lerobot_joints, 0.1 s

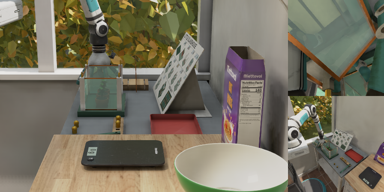R joints -40 62 97 0 21 124, 454 326 41, 0 0 -100, 10 -100 0, 57, tips 0 -42 147, 95 -31 141, 20 28 146, -20 28 147, -97 -32 141. Torso joints 912. Base. Camera 809 -1714 594, -7 96 -28, 100 8 1
{"j1.pos": -39.5, "j2.pos": 62.3, "j3.pos": 97.0, "j4.pos": -0.1, "j5.pos": 20.8, "j6.pos": 124.0, "grip.pos": 36, "thumb_x.pos": 0.0, "thumb_y.pos": -41.6, "thumb_z.pos": 146.7, "index_x.pos": 95.0, "index_y.pos": -31.2, "index_z.pos": 141.5, "middle_x.pos": 19.8, "middle_y.pos": 27.8, "middle_z.pos": 146.3, "ring_x.pos": -19.7, "ring_y.pos": 27.9, "ring_z.pos": 146.8, "little_x.pos": -96.9, "little_y.pos": -31.8, "little_z.pos": 141.2, "t1.pos": 912.4, "forward.pos": 0.0, "left.pos": 0.0, "turn_left.pos": 0.0}

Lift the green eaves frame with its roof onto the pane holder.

{"j1.pos": -39.6, "j2.pos": 60.2, "j3.pos": 98.4, "j4.pos": -0.3, "j5.pos": 21.5, "j6.pos": 124.2, "grip.pos": 46, "thumb_x.pos": 0.0, "thumb_y.pos": -47.6, "thumb_z.pos": 146.7, "index_x.pos": 110.0, "index_y.pos": -35.1, "index_z.pos": 131.5, "middle_x.pos": 24.8, "middle_y.pos": 33.8, "middle_z.pos": 146.3, "ring_x.pos": -24.7, "ring_y.pos": 33.9, "ring_z.pos": 146.8, "little_x.pos": -108.9, "little_y.pos": -34.8, "little_z.pos": 133.2, "t1.pos": 912.5, "forward.pos": 0.0, "left.pos": 0.0, "turn_left.pos": 0.0}
